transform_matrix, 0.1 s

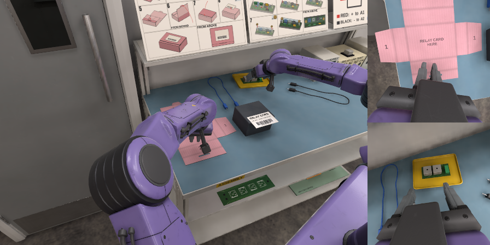R 661 -563 83, 60 -31 -73, -43 -90 2, 73. L 538 -83 67, 31 -21 -93, -55 -84 1, 14. Base. Camera 126 273 646, 59 -44 -68, -60 -80 0
right matrix: 0.668 -0.435 0.603 0.661 -0.306 -0.900 -0.309 -0.563 0.678 0.022 -0.735 0.083; gripper: 0.073
left matrix: 0.778 -0.545 0.313 0.538 -0.503 -0.838 -0.211 -0.083 0.378 0.007 -0.926 0.067; gripper: 0.014
base: 0.000 0.000 0.000

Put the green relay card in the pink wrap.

right matrix: 0.674 -0.422 0.607 0.666 -0.296 -0.907 -0.301 -0.557 0.677 0.023 -0.735 0.082
left matrix: 0.781 -0.541 0.314 0.539 -0.499 -0.841 -0.209 -0.078 0.377 0.007 -0.926 0.067
base: 0.000 0.000 0.001
